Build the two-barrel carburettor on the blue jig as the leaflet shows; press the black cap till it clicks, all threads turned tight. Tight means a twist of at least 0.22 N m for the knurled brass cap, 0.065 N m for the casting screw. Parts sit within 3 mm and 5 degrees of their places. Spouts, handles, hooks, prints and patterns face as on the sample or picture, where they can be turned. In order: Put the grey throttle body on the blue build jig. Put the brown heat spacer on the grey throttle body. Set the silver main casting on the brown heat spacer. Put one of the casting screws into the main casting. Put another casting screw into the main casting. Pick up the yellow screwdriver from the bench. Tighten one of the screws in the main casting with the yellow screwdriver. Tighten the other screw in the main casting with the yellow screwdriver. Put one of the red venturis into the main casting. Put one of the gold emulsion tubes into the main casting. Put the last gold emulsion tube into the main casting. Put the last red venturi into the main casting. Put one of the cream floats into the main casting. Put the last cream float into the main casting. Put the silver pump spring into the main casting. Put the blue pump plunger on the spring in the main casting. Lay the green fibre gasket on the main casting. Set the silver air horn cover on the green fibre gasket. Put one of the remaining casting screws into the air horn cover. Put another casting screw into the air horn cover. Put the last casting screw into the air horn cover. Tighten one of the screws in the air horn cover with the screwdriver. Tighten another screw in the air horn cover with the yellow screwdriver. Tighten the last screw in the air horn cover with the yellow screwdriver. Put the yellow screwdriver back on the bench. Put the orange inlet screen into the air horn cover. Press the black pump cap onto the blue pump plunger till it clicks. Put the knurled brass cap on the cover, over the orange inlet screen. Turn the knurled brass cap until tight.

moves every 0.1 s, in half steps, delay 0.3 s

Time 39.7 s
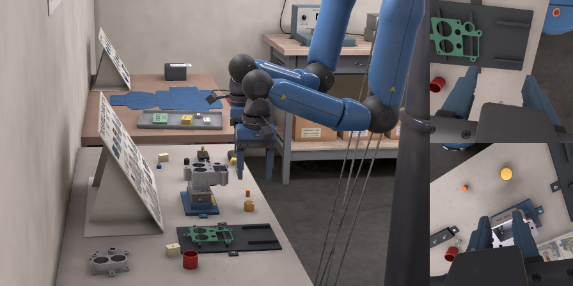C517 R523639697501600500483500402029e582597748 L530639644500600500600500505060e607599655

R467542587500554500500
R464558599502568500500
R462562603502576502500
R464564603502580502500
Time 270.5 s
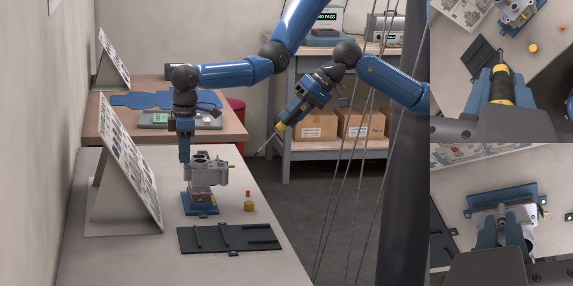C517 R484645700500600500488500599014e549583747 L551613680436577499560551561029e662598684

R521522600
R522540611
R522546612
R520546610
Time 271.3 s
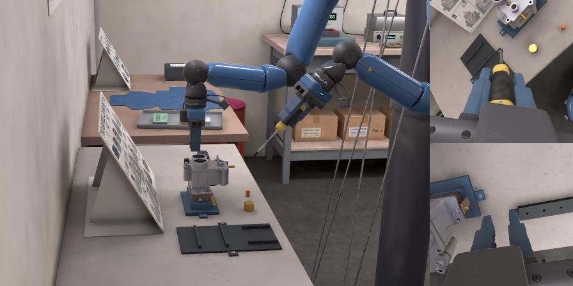C517 R491652738500600499488501599021e564595767 L551613680436577499560552561029e662598684

R518540601
R517536589502500500500
R513526565
R508518541
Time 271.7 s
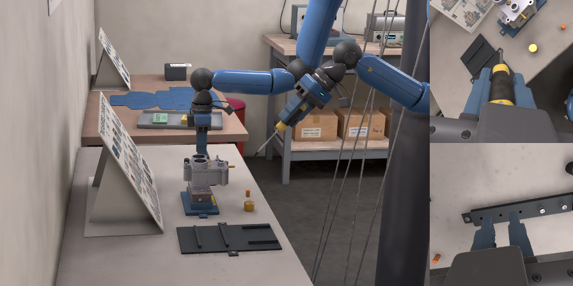C517 R496663764500600499487501599021e575599777 L551613680436577499560552561029e662598684

R504510524
R502506515
R501504511
hold
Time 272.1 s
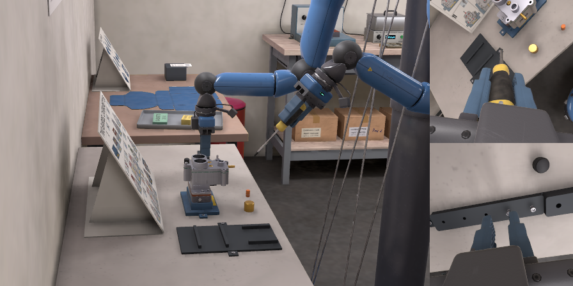C517 R498668775500600500487500599021e578600779 L551613680436577498560552561029e662598684

R501500502
hold
hold
R500500500
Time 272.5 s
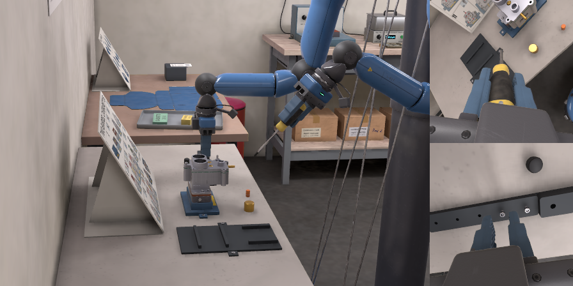C517 R499668777500600500487500599021e578600779 L551613680436577498560552561029e662598684

R500504500
R500518500
R502534500
R500536500
R500528500
R500514500
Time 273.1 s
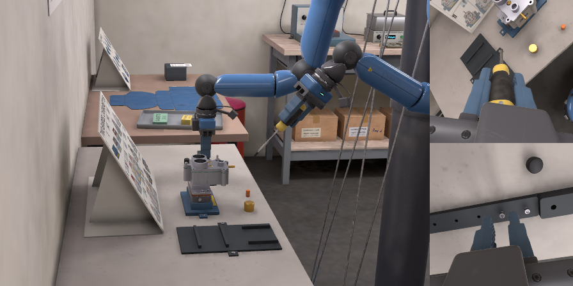C517 R499671777500600500487500599021e577600779 L551613680436577499560552561029e662598684

hold
hold
R500498500500500500479
hold
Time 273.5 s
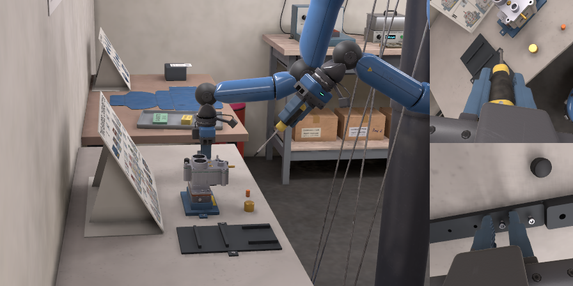C517 R499676777500600500487500599021e577600779 L551613680436577499560552561029e662598684

R500500500
hold
hold
hold
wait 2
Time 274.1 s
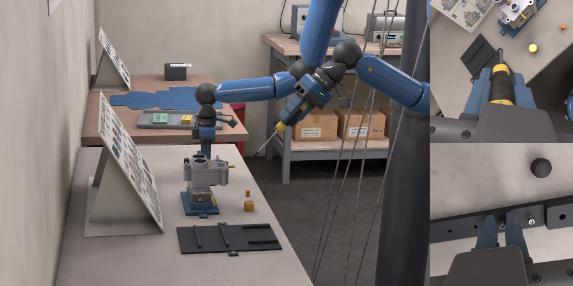C517 R499676777500600500487500599008e577600779 L551613680436577499560552561029e662598684

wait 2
R500484500 L496516474500500490500
R501466496 L493534445501500480500
R501448478 L491548421500500467500
R506434452 L492556409500500457500
R512436418 L490558407501500453500
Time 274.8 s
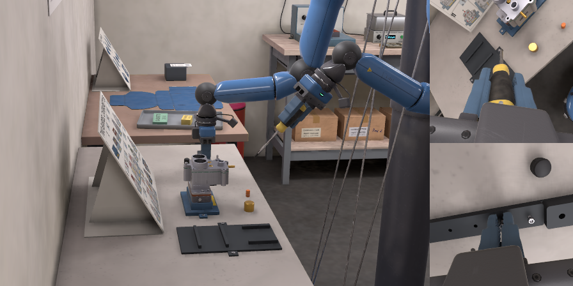C517 R499674777500600500487500599007e578600779 L551615676440580499563548561029e657599685

R516444393 L492556407499500452500
R517448383 L493552410499500454500
R516450378 L496546417500498459500
R518454379 L495536435499498469500
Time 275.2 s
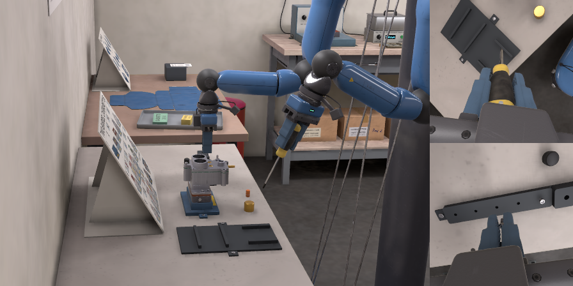C517 R501661763500600500487500599007e579600777 L548628657468595500575525561029e635601681

R518454379 L496524456499500479500
R518452379 L497514472499500489500
R518452379 L498508483499500494500
R518454379 L500504490
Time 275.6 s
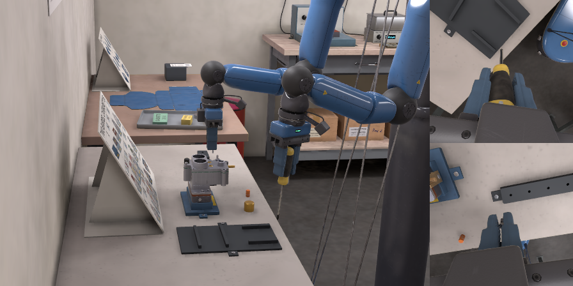C517 R504650737500600500487499599007e575599770 L547637640495600500579503562029e619598673

R516456378 L499502494
R516470386 L501502496
R514486401
R509508430
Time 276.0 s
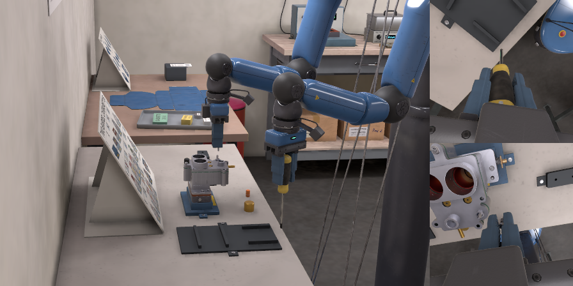C517 R508640710500600500487500599007e568595758 L547639637500600500579500561029e617597671

R505526462 L500498502
R503528486
R500520498
R500512500
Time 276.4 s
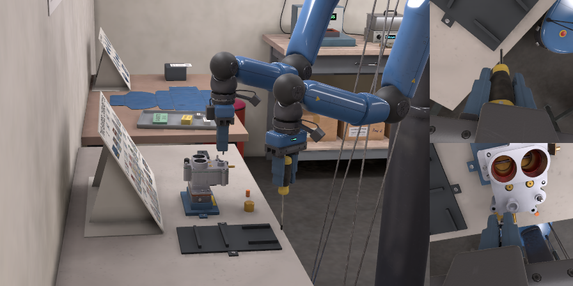C517 R510639691500600500487500599007e564591749 L547640636500600500579500561029e617597671

R500506500
hold
hold
R500500500
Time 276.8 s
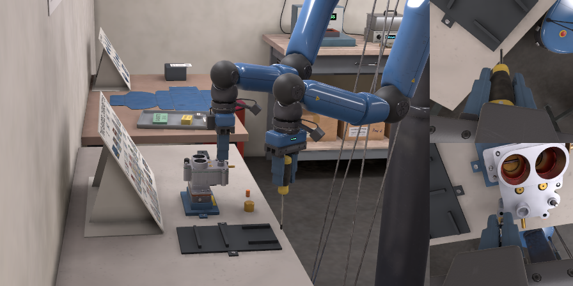C517 R510643690500600500487500599007e565591749 L547639637500600500579500561029e617597671

R502500500500502500500
hold
hold
R500510500
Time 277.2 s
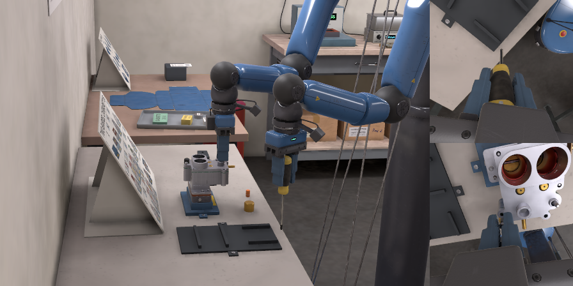C517 R510643690500600500488500599007e565591749 L547639636500600500579500561029e617597671

R500520500
R500522500
R500518502
hold
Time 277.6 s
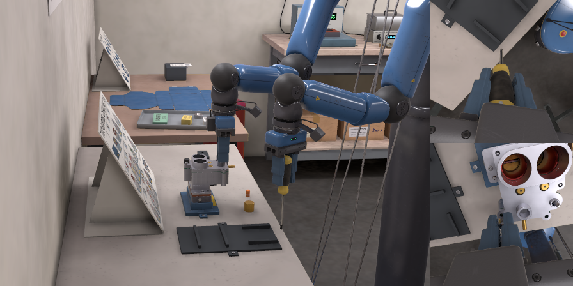C517 R510645690500600500488500599007e565591749 L547639636500600500579500561029e617597671

R502502500
hold
hold
R500506500
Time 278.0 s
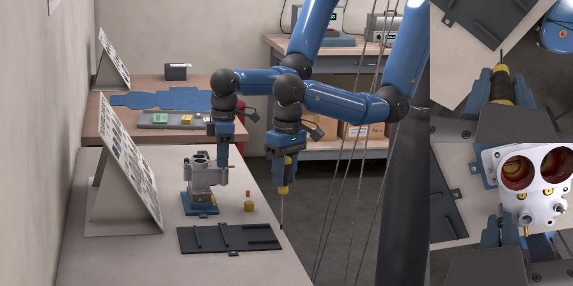C517 R510648690500600500488500599007e565591749 L547639636500600500579500561029e617597671

R500512500
hold
hold
R500498500
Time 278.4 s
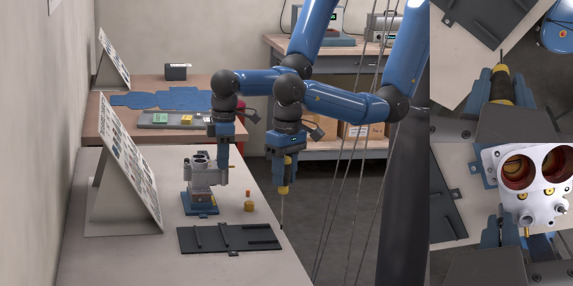C517 R511649690500600500488500599007e565591749 L547639636500600500579500561029e617597671

hold
R500498500500500500510
R500498500500500500507
hold
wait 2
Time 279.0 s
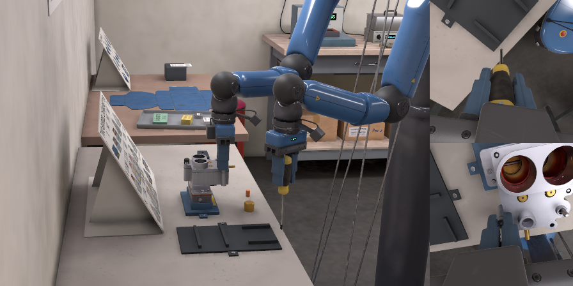C517 R511650690500600500488500599007e565591749 L547639636500600500579500561029e617597671

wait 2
R500492500
R499482504500498500500
R498466518500490500500
R496458542500480500507
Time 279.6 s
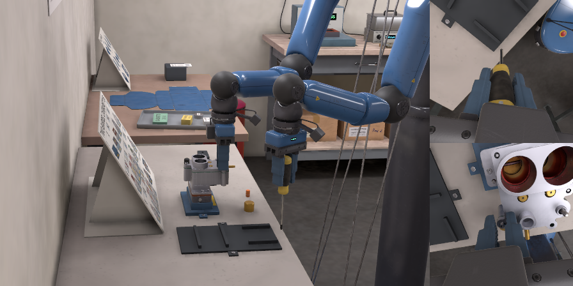C517 R511649690500600500488500599014e565591749 L547639636500600500579500561029e617597671

R491466576500470500500
R488482606500460500500
R486494622500450500500
R485498626502446500500
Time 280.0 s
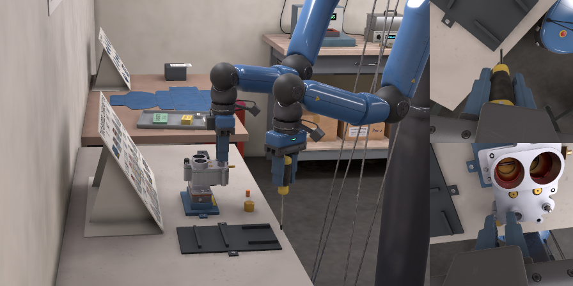C517 R510643695500600500480500598014e566592752 L547640636500600500579500561029e617597671

R483500626502444500500
R483502626502440500500
R483504626502438500500
R484508624502438500500
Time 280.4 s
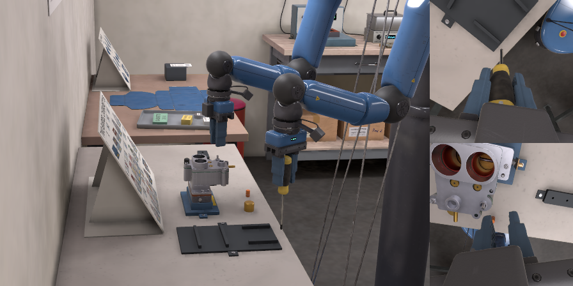C517 R507640720500600499448500585021e572597765 L547639637500600500579500561029e617597671

R484524622502440500500
R485542618502440500500
R485560610502442500500
R488574600502446500500
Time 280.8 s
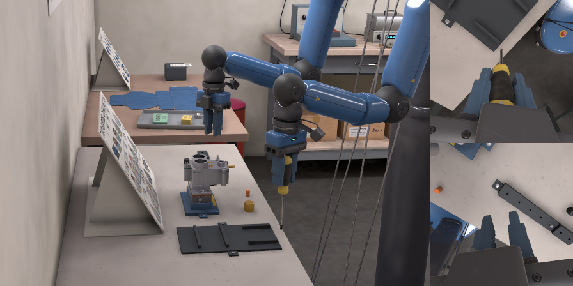C517 R503642750500600499412500548021e578600775 L547639636500600500579500561029e617597671

R489578588500452500500
R490574574500460500500
R493556554502472500500
R495538536501484502500
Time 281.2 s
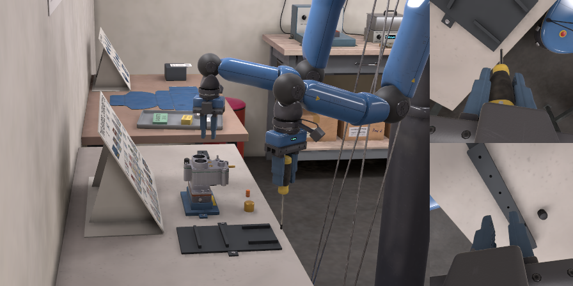C517 R500655773500600499400500508021e580600779 L547639637500600500579500561029e617597671

R496524524501490502500
R499514514502494500500
R500508508
R499504506
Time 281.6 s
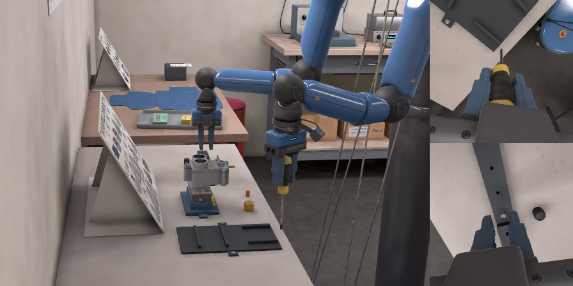C517 R499667784500600499401500489021e578600780 L547639637500600500579500561029e617597671

hold
hold
R500500500500498500500
hold
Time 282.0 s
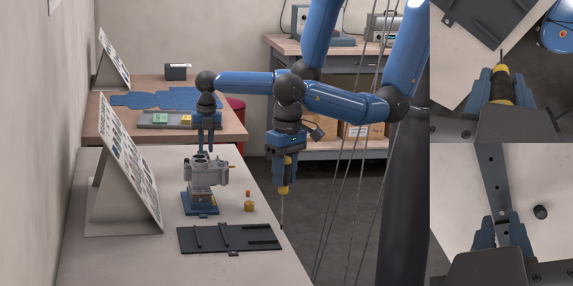C517 R498668786500600500401500487021e578600781 L547639636500600500579500561029e617597671

hold
R500518498
R502536499500502500500
R502536500
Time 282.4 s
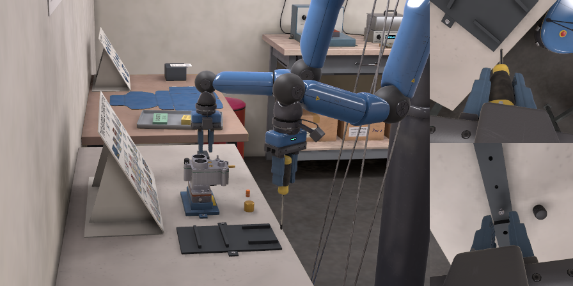C517 R498668786500600500401500486021e577600781 L547639637500600500579500561029e617597671

R500528500
R500514500
R500504500
hold
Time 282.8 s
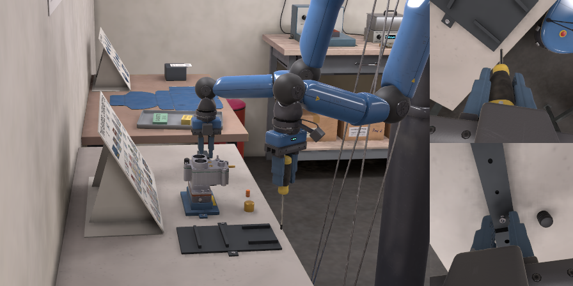C517 R499675786500600500401500487021e576599781 L547639636500600500579500561029e617597671

R500500500500500500479
hold
hold
hold
hold
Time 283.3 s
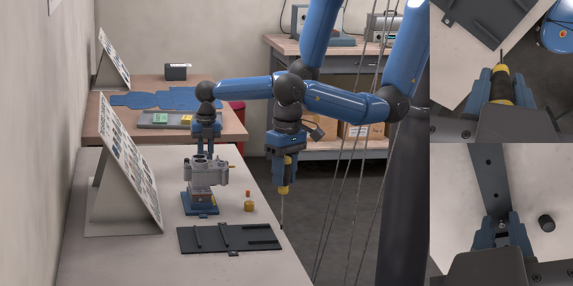C517 R499676786500600500401500487021e576599781 L547639636500600500579500561029e617597671

hold
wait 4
R500484500
R501466496
R506446477
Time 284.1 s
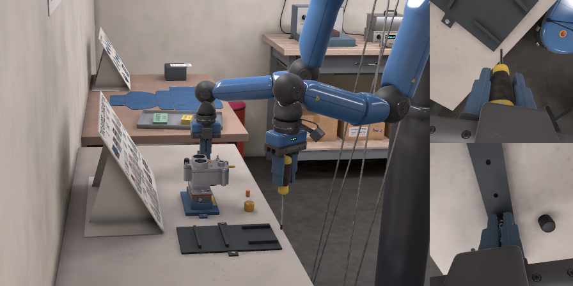C517 R499676786500600500401500487007e576599781 L547639636500600500579500561029e617597671

R510434451
R516438417
R521446392
R523452380
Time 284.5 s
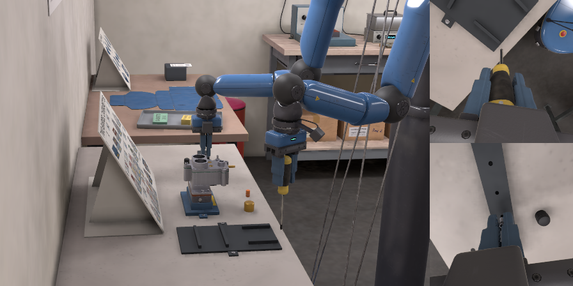C517 R499667782500600500401500487007e579600780 L547639637500600500579500561029e617597671

R524456376
R524458376498502500500
R522458376
R523458374
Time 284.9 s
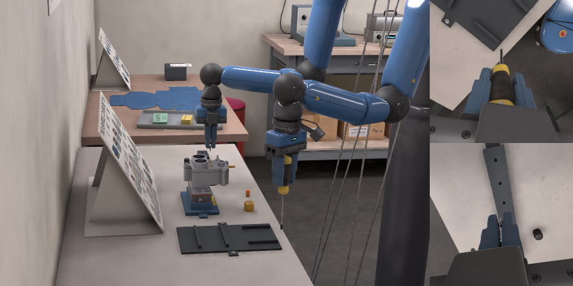C517 R504656759500600501401500487007e581600776 L547639636500600500579500561029e617597671

R522458376
R523462380
R521468390
R517480414
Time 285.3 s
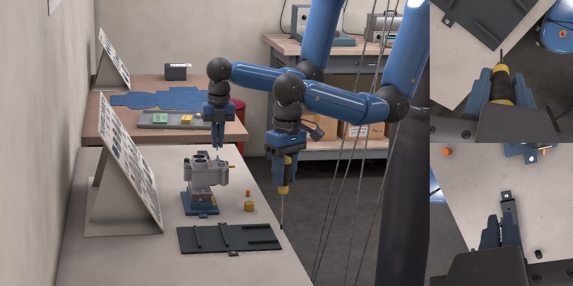C517 R509646732500600500401500488007e577599770 L547639637500600500579500561029e617597671

R512494441
R506506467
R502508482
R502508492
